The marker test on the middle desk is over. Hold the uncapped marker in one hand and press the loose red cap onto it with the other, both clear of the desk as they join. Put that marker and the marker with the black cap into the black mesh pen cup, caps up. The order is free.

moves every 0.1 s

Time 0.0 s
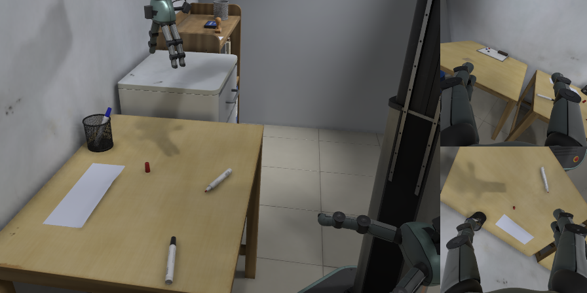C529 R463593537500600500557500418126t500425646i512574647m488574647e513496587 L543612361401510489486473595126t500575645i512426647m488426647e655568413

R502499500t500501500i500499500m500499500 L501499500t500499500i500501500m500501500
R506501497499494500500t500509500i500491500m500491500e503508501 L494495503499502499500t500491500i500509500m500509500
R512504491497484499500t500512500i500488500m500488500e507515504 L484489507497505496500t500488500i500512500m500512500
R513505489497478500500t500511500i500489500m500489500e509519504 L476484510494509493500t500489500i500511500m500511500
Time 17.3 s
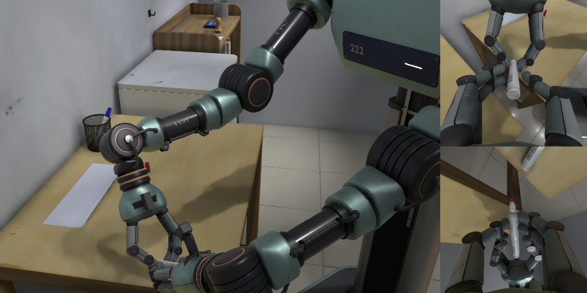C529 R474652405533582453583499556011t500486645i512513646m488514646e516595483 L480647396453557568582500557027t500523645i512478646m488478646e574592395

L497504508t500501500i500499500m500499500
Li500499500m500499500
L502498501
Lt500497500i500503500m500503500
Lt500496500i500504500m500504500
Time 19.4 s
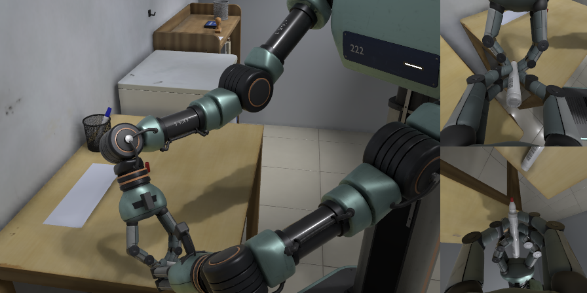C529 R474652405533582453583499556011t500486645i512513646m488514646e516595483 L479649398453557567582500557006t500515645i512491647m488493645e573591396

Lt500492497i500508497
Lt500491497i500509497
Lm500505498
Li500510496
Rt500510496i500491496m500491496 Lt500490496m500506498
hold
Li500511496
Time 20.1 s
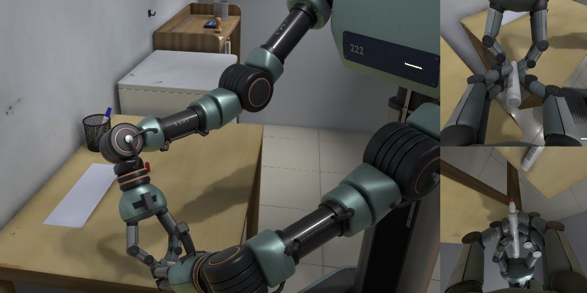C529 R474652405533582453583499556011t500486645i512513646m488513646e516595483 L479649398453557567582500557004t500515645i512491647m488495646e573591396

Lt500489496
L502498502
Li500511495
hold
hold
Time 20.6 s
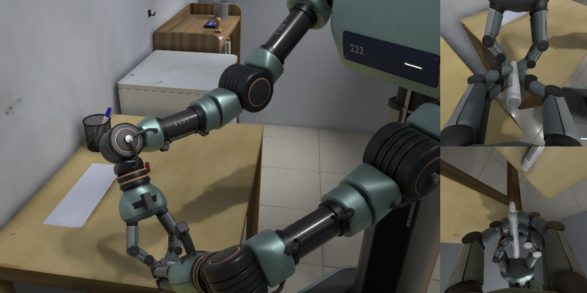C529 R473652405533582453583499556011t500486645i512513646m488513646e516595483 L479649398453557567582500557004t500514645i512491647m488495646e573591396

Rt500505498i500496498m500495498
Rt500499500i500499500m500499500
Rt500498500i500501500m500501500
Rt500497500i500503500m500503500
Rt500497500i500504500m500504500 Lt500488495i500512495m500506497
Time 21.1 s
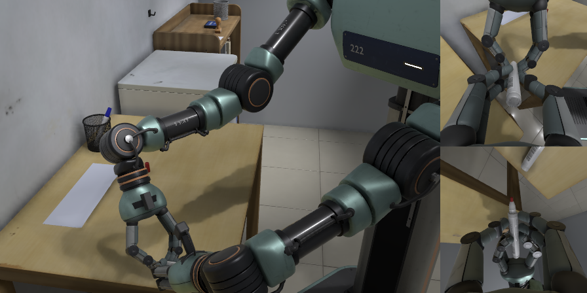C529 R473652405533582453583499556015t500483645i512515646m488515646e516595483 L479649398453557567582500557004t500514645i512491647m488495646e573591396

Rt500492500i500508500m500509500
Ri500508500 Lm500507497
Rt500494500 Li500513494
hold
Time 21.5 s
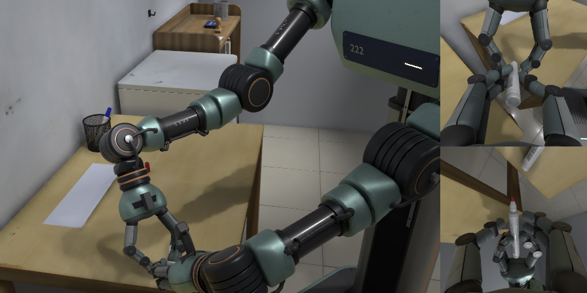C529 R473652405533582453583499556030t500476645i512523646m488523646e516595483 L479649398453557567582500557004t500514645i512491647m488495645e573591396

Rt500498501i500502501
R499493505
R495483511m500501500
R490475523500501500500
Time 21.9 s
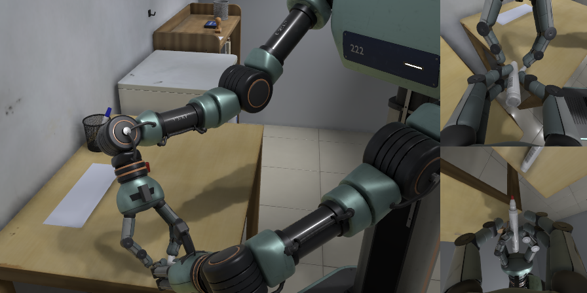C529 R472648408533582453583499556034t500474646i512525647m488525646e516596484 L479649398453557567582500557004t500514645i512491647m488495645e573591396

R487472536501501500500
R486477548503502500500
R486485554506504501500
R488493558509505502500
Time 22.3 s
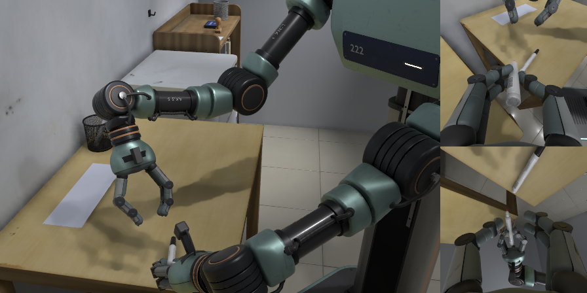C529 R465640429529585457585497552034t500474646i512525647m488525646e515602495 L479649398453557567582500557004t500514645i512491647m488495645e573591396

R490498558510506502500
R491501557510506502500 L506498503
R492501551508506501500 L514497508502500501500
R492501548508506501500 L522496512503500502500
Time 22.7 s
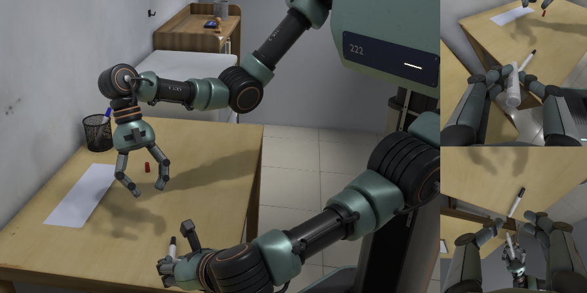C529 R460640452523591466590493543034t500474646i512525647m488525646e514607510 L482648400452556568582500557004t500514645i512491647m488495645e576596398

R491501551509506502500 L530495515507500505500
R491501557510507503500 L537495519512500509500
R491501558509507504500 L541496522515500511500
R490502558509507504500 L542495522516500511500t500487494m500505498
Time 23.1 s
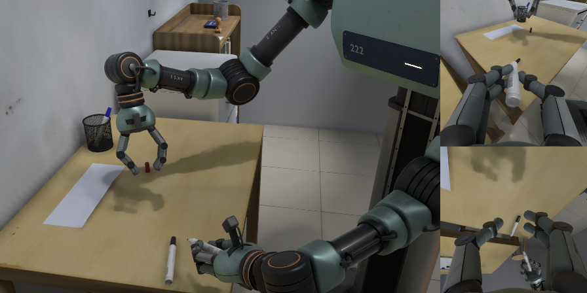C529 R456641476516596476594493533034t500474646i512525647m488525646e513608526 L497646408446537576582500558004t500514645i512491647m488495645e593613406

R490502560509508504500 L542496523517501511500
R490501559509508504500 L541496522516501511500
R490501559509508504500 L541496522516500511500
R490502559509508504500 L542496523516500511500
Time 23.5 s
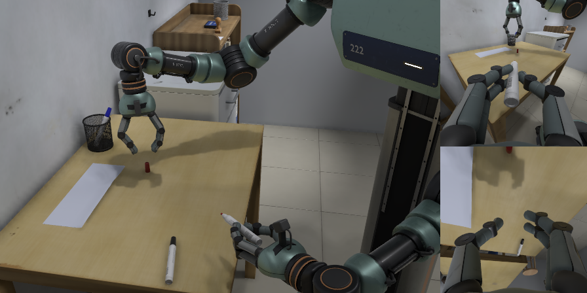C529 R451643502508599488598495520034t500474646i512525647m488525646e513604546 L514644418443510581582500558004t500514645i512491647m488495646e611622414

R490506557509508504500 L540495522516501511500
R490512556508508505500 L540496522516501511500
R493524546507506504500 L540496522515500510500
R496534532505504503500 L538496521514500510500
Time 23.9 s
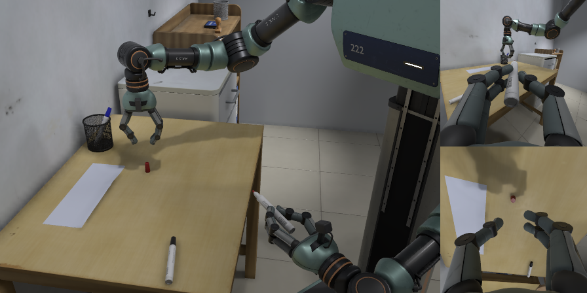C529 R447649522502600497599498510034t500474646i512525647m488525646e515598562 L529642427443487581582500558004t500514645i512491647m488495646e625626422

R498535518503503502500 L533497518510501507500
R500530506 L526497513506501504500
R501516500 L514497507
L506499503
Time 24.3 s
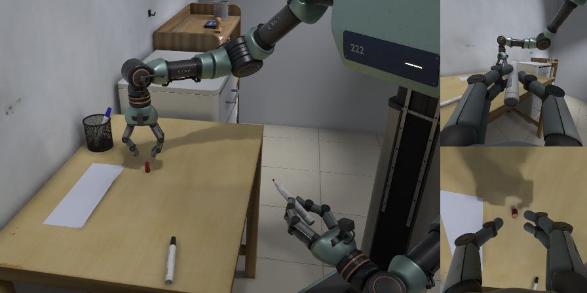C529 R446661527500600500600500508034t500474646i512525647m488525646e518601560 L540640433445475579582500557004t500514645i512491647m488495646e633626428

hold
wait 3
R501498499 L501500499
L501500498
L501500498
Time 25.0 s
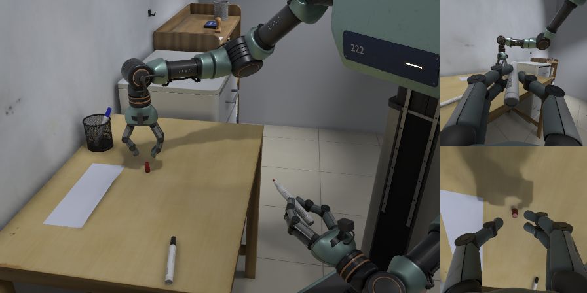C529 R446661527500600500600500508034t500474646i512525647m488525646e518601560 L540641433445475580582500557004t500514645i512491647m488495646e633626428

R501498499
hold
L501499500
R502503499t500501499i500499499
R502511498t500505499i500496499m500498500
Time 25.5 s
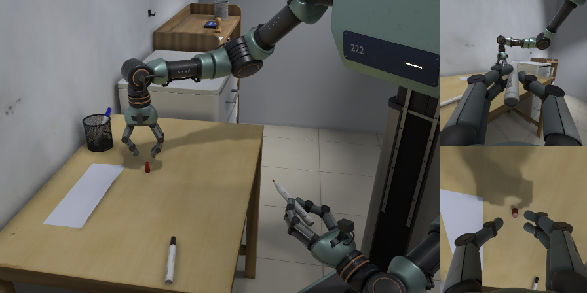C529 R446661527500600500600500508034t500474646i512525647m488525646e518602560 L540641432445475580582500557004t500514645i512491647m488495646e633626428

R502518498500499500500t500503500i500497500
R501520499t500502500i500499500m500499500
R502518499t500505498i500496499m500495499
R502514500t500501500i500499500m500500501
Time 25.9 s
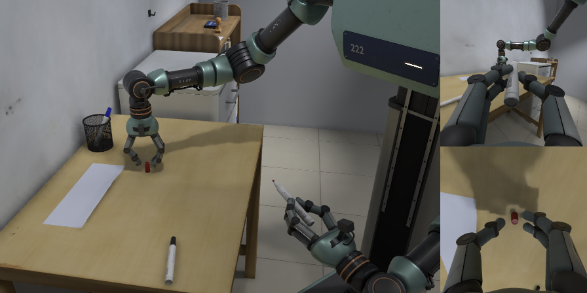C529 R446669526501600500600499509029t500477645i512522646m488523646e519605556 L540641432445475580582500557004t500514645i512491647m488495646e633626428

R501509500t500504499i500497499m500497499
R501503500t500498502i500500501m500499501
Rt500501500i500499500m500498500
Rt500500501i500499501 Lt500488495i500514493
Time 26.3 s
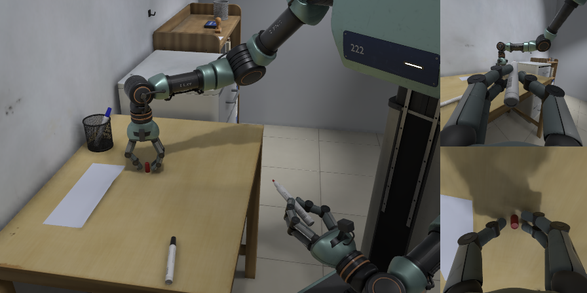C529 R446673526500600500600500509024t500479645i512520646m488521646e520606555 L540641432445475580582500557004t500514645i512491647m488495646e633626428

Rt500505500i500496500m500495500
Ri500496500
Rt500505500i500495500m500495500
Rt500505500i500496500m500495500
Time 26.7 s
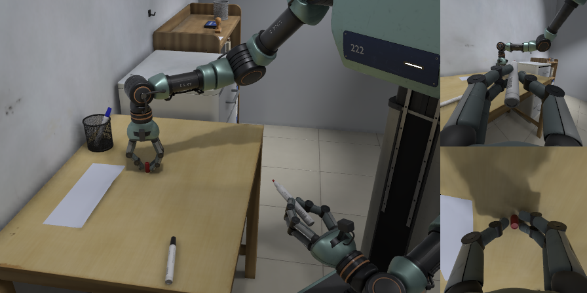C529 R446673526500600500600500509014t500484645i512516646m488516647e520606555 L540641432445475580582500557004t500514645i512491647m488495646e633626428

Rt500505500i500496500m500495500
Rt500505500i500495500m500495500
Rt500505500i500495500m500495500
Rt500502500i500495500m500495500
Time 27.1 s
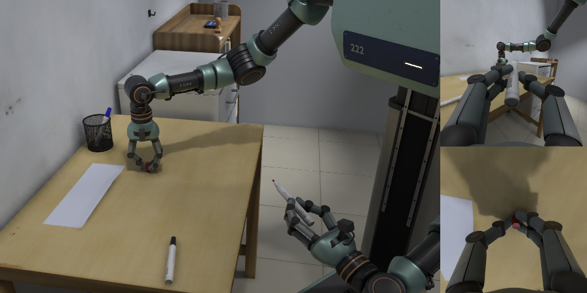C529 R446673526500600500600500509005t500489646i512511647m488512647e520606555 L540641432445475580582500557004t500514645i512491647m488495646e633626428

Rt500501500i500499500m500499500
Rt500505498i500497499m500497498
Rt500509496i500495498m500494497
Rt500512494i500493496m500491496
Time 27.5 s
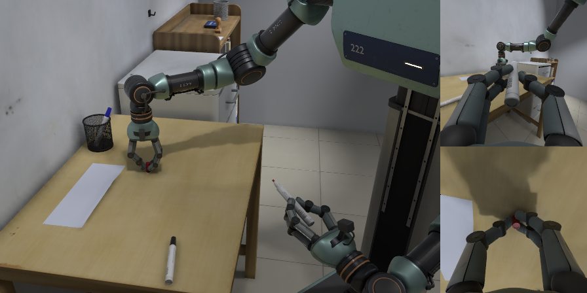C529 R446673526500600500600500509003t500490645i512510647m488511647e520606555 L540641432445475580582500557004t500514645i512491647m488495646e633626428

hold
Rt500510496i500492497
Rm500490496
hold
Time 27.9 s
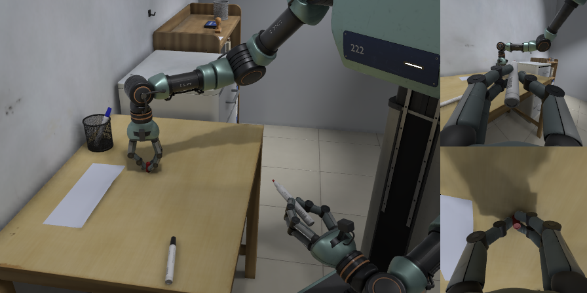C529 R446673526500600500600500509002t500491645i512510646m488511647e520606555 L540641432445475580582500557004t500514645i512491647m488495646e633626428

R501497500
R501486500
R502472499500501500500
R508458494496504498500
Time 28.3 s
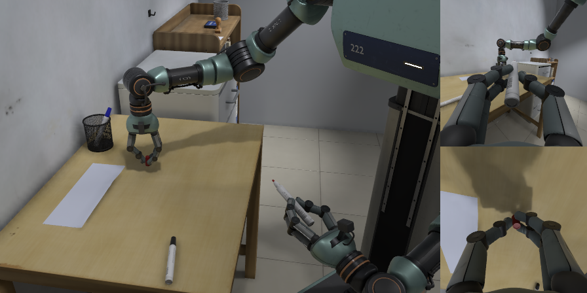C529 R446665526501600499600500507002t500491645i512510646m488510647e519604558 L540641432445475580582500557004t500514645i512491647m488495646e633626428

R517451487491508494500
R528453479487514489500
R537460471483518484500
R543470466482519481500
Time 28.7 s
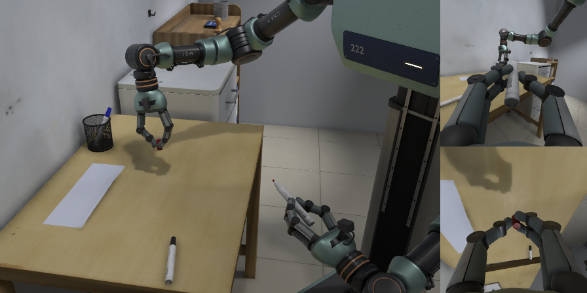C529 R457649517513597481599486491002t500491645i512510646m488510647e518595569 L540641432445475580582500557004t500514645i512491647m488495646e633626428

R546477464482519480500
R548481462483519478500
R548483462484518476500
R548484461485517475500
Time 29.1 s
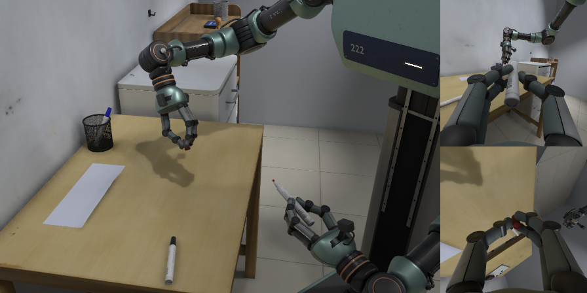C529 R480639499534580450581448472002t500491645i512510646m488510647e521590577 L540641432445475580582500557004t500514645i512491647m488495646e633626428

R548485461486516474500
R547486461486514474500
R548487460487513472500
R547489460488511472500
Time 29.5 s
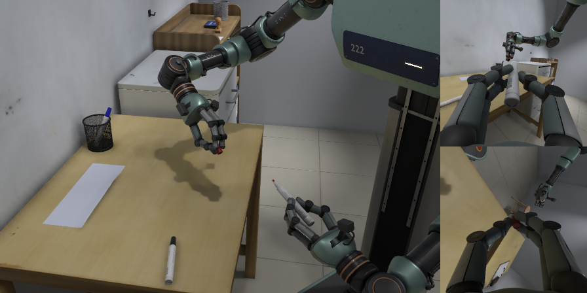C529 R500633482548552430547417471002t500491645i512510646m488510647e529596577 L540641432445475580582500557004t500514645i512491647m488495646e633626428

R546492458489509472500
R544496457491507476500
R539500458494504482500
R531503464496502490500
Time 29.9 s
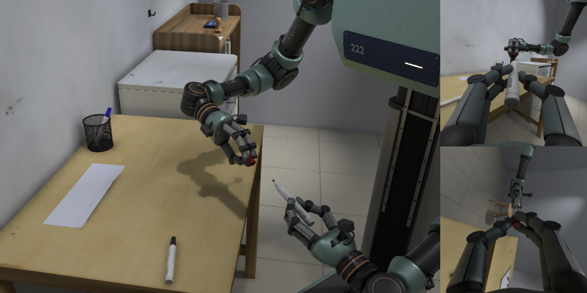C529 R518632464554527420516404479002t500491645i512510646m488510647e544613565 L540641432445475580582500557004t500514645i512491647m488495646e633626428

R522505472
R512504485500500500500
hold
hold
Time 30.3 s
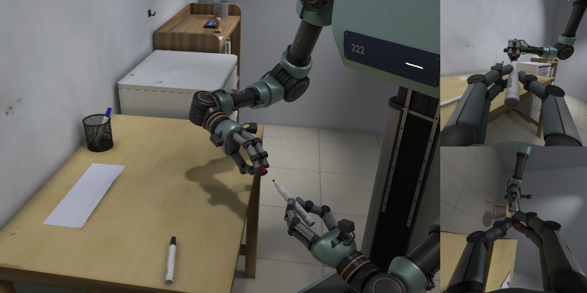C529 R522633458554525420515403479002t500491645i512510646m488510647e551619556 L540641432445475580582500557004t500514645i512491647m488495646e633626428

R500499501500500500500
hold
hold
R501500500
hold
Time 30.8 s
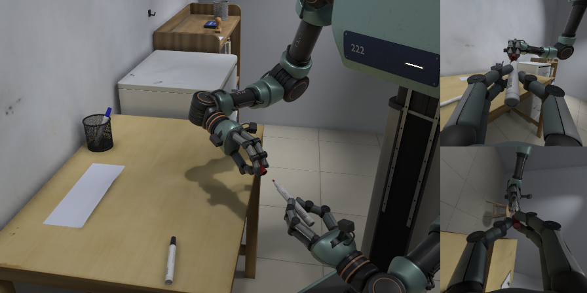C529 R522633458555525420515403479002t500491645i512510646m488510647e551619556 L540641432445475580582500557004t500514645i512491647m488495646e633626428

hold
hold
R505500497
R509501493499501500500
R510502491498502499500
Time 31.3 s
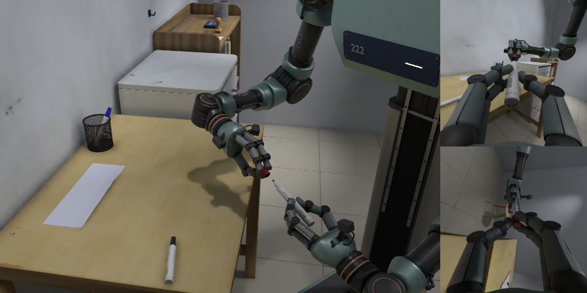C529 R524634456554524419514403480002t500491645i512510646m488510647e553620555 L540641432445475580582500557004t500514645i512491647m488495646e633626428

R509503490
R509503490498501500500
R508503490498501500500
R508503490499501499500
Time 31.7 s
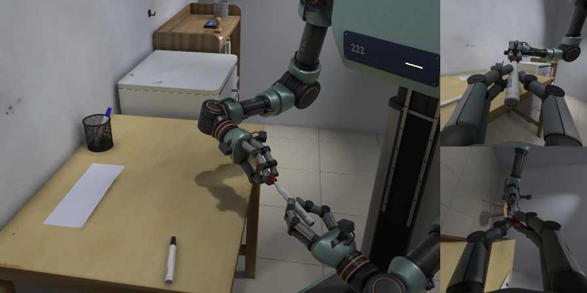C529 R527635452553522418513402482002t500491645i512510646m488510647e558622550 L540641432445475580582500557004t500514645i512491647m488495646e633626428

R508502489
R508502489500501500500
R508503489 Li500515493m500504499
R508503490
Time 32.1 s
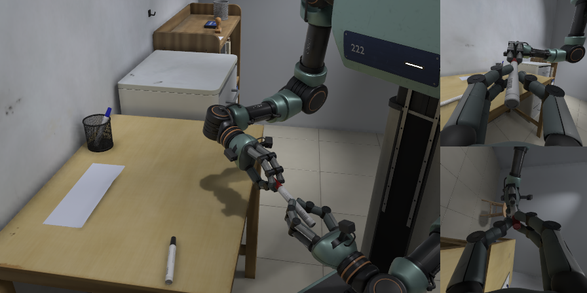C529 R530637447552521417512402482002t500491645i512509646m488510646e563624545 L540641432445475580582500557003t500514645i512492646m488495646e633626427

R508503490
R506501492
Li500511496m500508496
hold
